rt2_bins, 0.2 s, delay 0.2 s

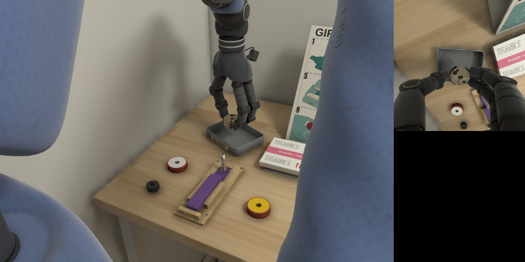R 685 267 79, 0 0 -100, -23 -97 0, 41, tips 0 -32 176, 15 31 178, -15 31 178. Camera 33 -228 553, 61 58 -53, 66 -75 -6

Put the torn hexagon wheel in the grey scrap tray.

0 132 128 111 128 128 131 211 128 128 128 128 128 128 128 128 128
